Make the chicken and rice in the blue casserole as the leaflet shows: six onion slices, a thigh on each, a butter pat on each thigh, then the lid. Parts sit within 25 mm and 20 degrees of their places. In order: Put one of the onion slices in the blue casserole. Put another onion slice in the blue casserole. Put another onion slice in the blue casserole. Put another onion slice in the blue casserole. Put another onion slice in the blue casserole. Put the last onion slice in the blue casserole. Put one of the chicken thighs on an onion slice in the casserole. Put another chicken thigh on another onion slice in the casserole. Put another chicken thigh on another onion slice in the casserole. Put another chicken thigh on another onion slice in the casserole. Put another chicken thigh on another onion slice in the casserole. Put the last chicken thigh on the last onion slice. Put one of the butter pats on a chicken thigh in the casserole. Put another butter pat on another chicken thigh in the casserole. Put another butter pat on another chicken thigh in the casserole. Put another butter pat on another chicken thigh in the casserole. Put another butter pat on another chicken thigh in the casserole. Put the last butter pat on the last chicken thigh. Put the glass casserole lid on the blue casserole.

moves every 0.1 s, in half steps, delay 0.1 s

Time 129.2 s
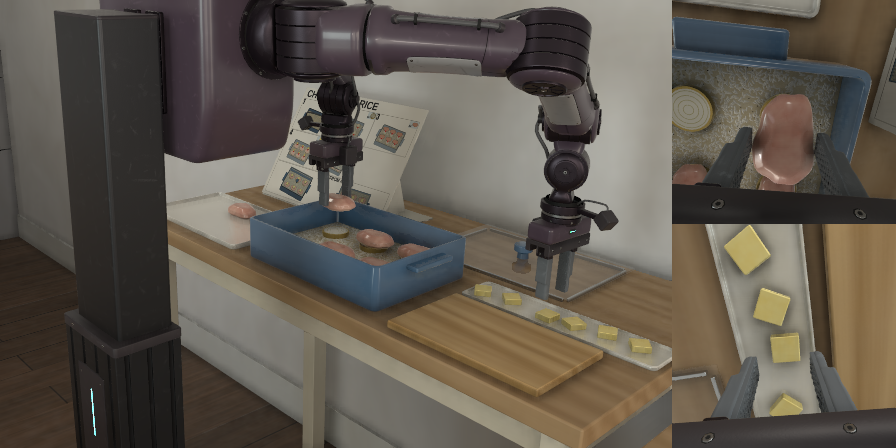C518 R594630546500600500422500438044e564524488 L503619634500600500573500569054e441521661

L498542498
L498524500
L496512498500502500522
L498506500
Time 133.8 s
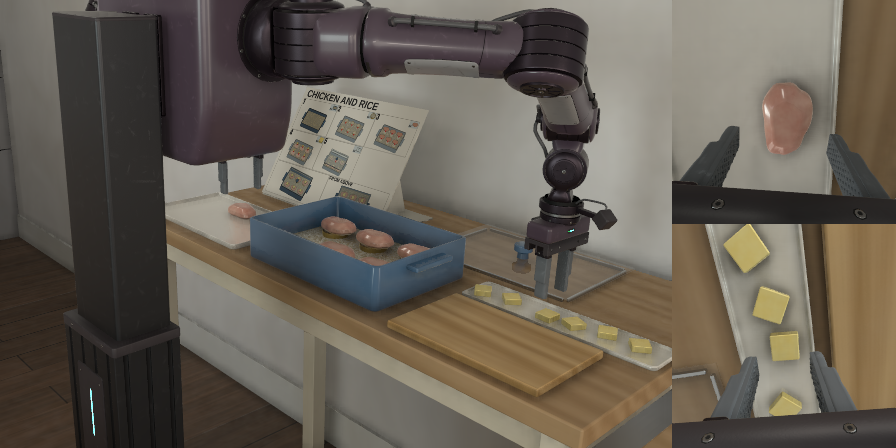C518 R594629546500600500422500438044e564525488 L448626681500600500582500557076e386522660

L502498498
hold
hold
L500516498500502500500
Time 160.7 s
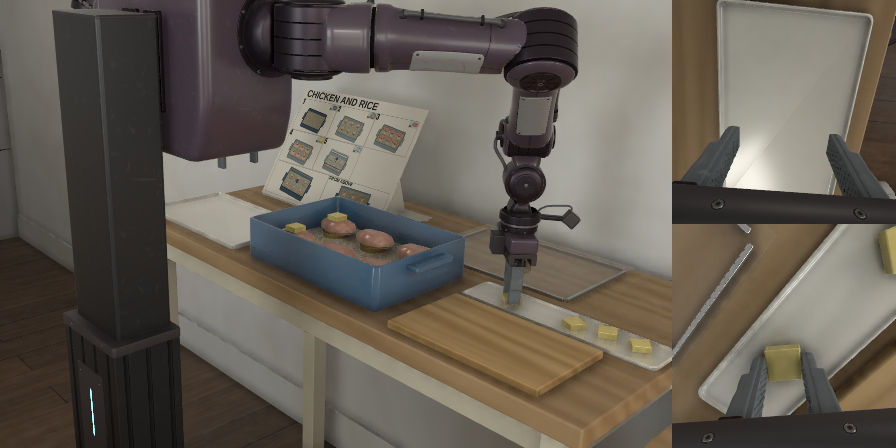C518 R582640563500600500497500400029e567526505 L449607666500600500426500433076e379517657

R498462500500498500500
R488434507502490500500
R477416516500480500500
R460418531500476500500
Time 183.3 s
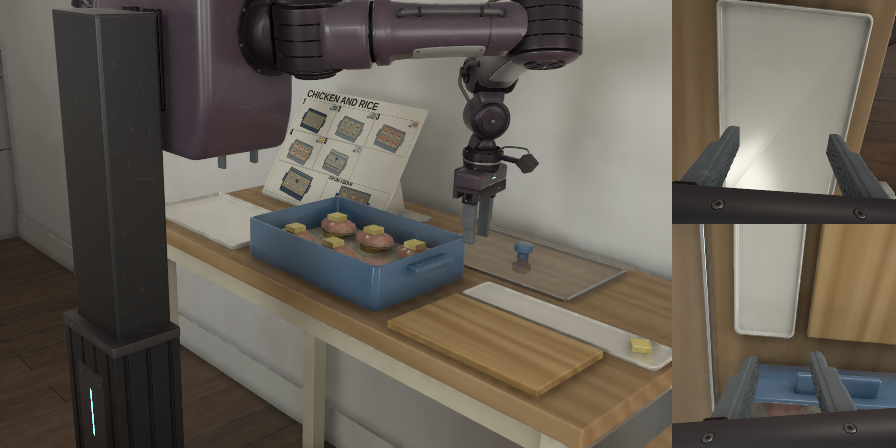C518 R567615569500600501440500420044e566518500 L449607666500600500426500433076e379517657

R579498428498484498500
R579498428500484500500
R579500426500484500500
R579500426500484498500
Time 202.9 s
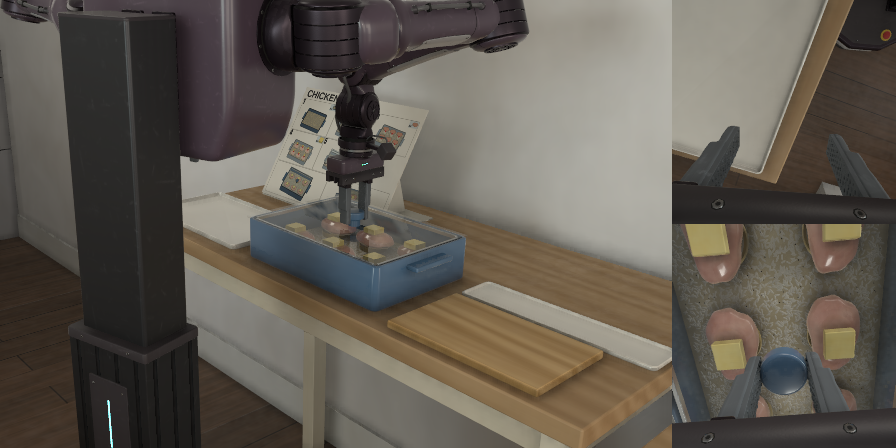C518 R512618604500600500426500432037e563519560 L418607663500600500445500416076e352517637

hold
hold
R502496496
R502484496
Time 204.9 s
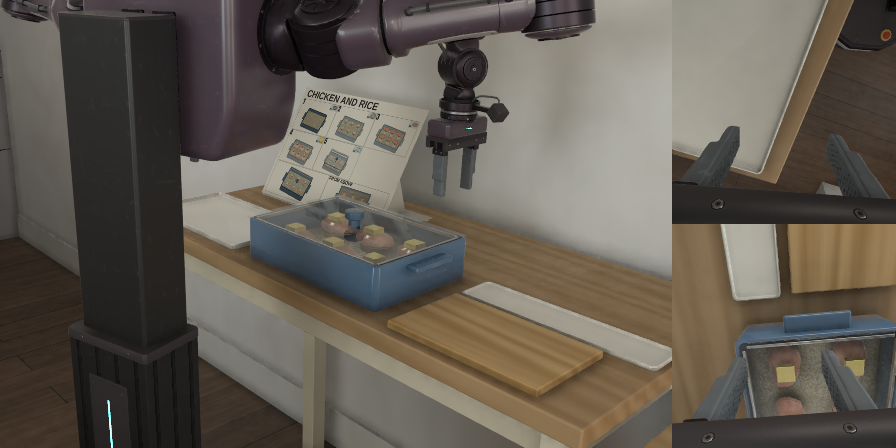C518 R555594576500600501427500432064e571510506 L418607663500600500445500416076e352517637

hold
hold
hold
hold
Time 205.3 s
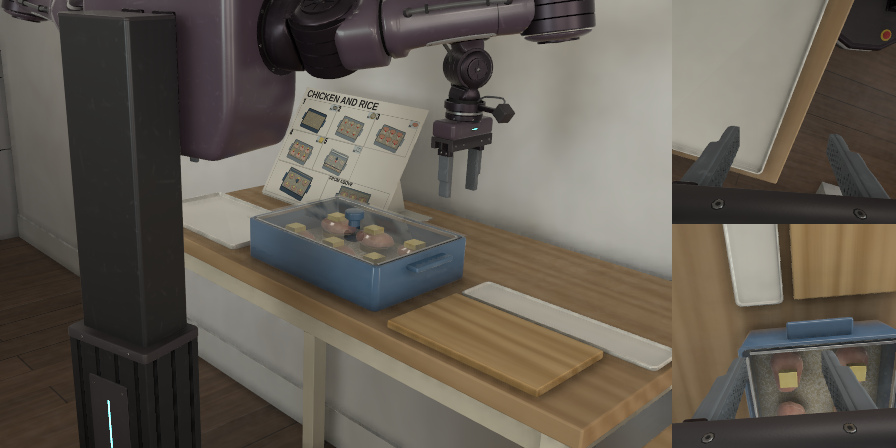C518 R556595575500600500426500432064e571511505 L418607663500600500445500416076e352517637

R500498498
hold
R500498500
hold
R498498498
hold
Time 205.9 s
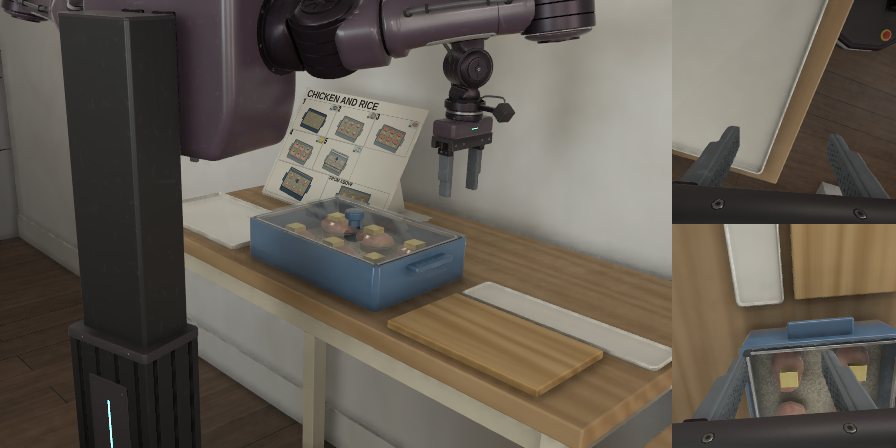C518 R557594576500600500426500432064e571511505 L418607663500600500445500416076e352517637

hold
hold
hold
hold
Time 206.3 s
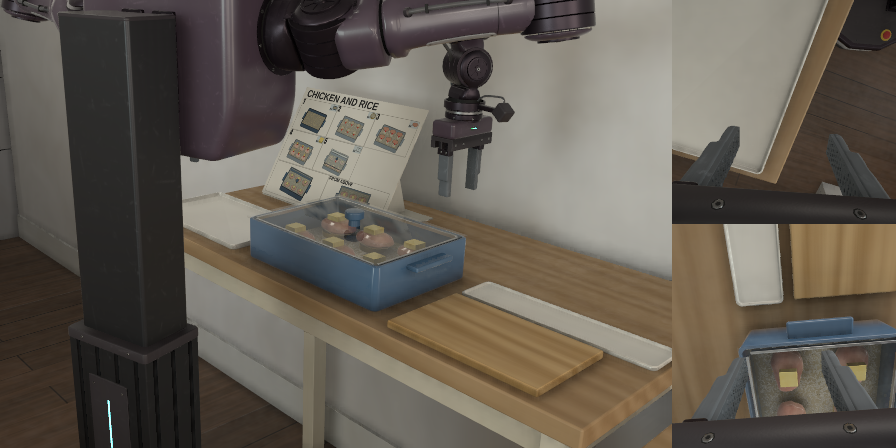C518 R556594576500600500426500432064e571511505 L418607663500600500445500416076e352517637

hold
hold
hold
hold
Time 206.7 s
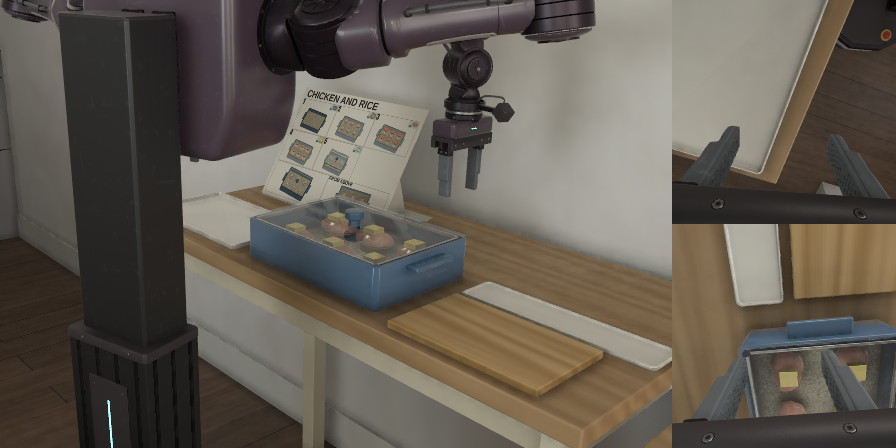C518 R556594576500600500426500432064e571511505 L418607663500600500445500416076e352517637

done
